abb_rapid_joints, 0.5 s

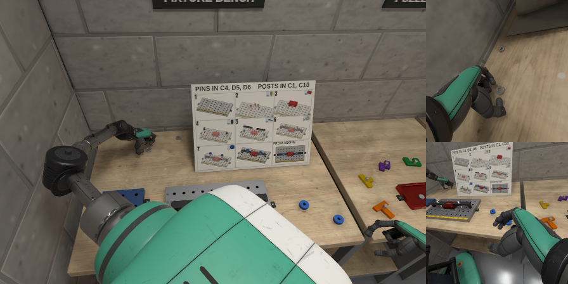R joints 77 63 -76 81 136 -67 -19, 494 -214 156, -44 54 -72, 77 63 1, 42, tips 15 18 124, 24 75 126, 6 75 125, -10 40 66, -21 39 60. L joints 52 94 -76 69 130 -32 -40, 397 675 13, 0 0 -100, -100 -10 0, 22, tips 16 -21 106, 17 -73 107, 6 -44 74, -10 -40 66, -21 -39 59. Torso joints 301. Base. Camera -74 -30 888, 57 41 -71, 62 -78 4
T_ROB_R: MoveAbsJ [77.2,62.7,-76.4,81.4,135.8,-67.2,-18.9], vmax, fine, tool0;
T_ROB_R: g_MoveTo 42.2;
T_ROB_R: Set_thumb [15.1,17.9,124.3];
T_ROB_R: Set_index [23.8,75.3,125.8];
T_ROB_R: Set_middle [6.5,75.0,125.3];
T_ROB_R: Set_ring [-9.8,40.0,66.1];
T_ROB_R: Set_little [-21.4,38.8,59.5];
T_ROB_L: MoveAbsJ [51.6,94.1,-76.4,69.0,129.7,-32.2,-40.2], vmax, fine, tool0;
T_ROB_L: g_MoveTo 21.9;
T_ROB_L: Set_thumb [16.3,-21.2,106.4];
T_ROB_L: Set_index [16.6,-72.7,107.5];
T_ROB_L: Set_middle [6.3,-43.6,74.2];
T_ROB_L: Set_ring [-9.9,-40.1,66.0];
T_ROB_L: Set_little [-21.5,-39.1,59.5];
Set_torso [301.0];
Set_base [0.0,0.0,0.0];

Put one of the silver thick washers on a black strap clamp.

T_ROB_R: MoveAbsJ [77.3,62.6,-76.5,81.4,135.7,-67.1,-18.8], vmax, fine, tool0;
T_ROB_R: Set_thumb [15.1,18.0,124.3];
T_ROB_R: Set_ring [-9.8,40.6,65.8];
T_ROB_R: Set_little [-21.2,38.9,60.0];
T_ROB_L: MoveAbsJ [50.8,90.9,-77.3,65.5,132.1,-31.1,-43.0], vmax, fine, tool0;
T_ROB_L: g_MoveTo 22.0;
T_ROB_L: Set_thumb [16.3,-21.1,106.8];
T_ROB_L: Set_index [16.5,-72.8,107.5];
T_ROB_L: Set_middle [6.0,-43.7,73.9];
T_ROB_L: Set_ring [-10.0,-40.1,66.1];
T_ROB_L: Set_little [-21.3,-39.1,59.6];
Set_base [0.0,0.2,0.0];
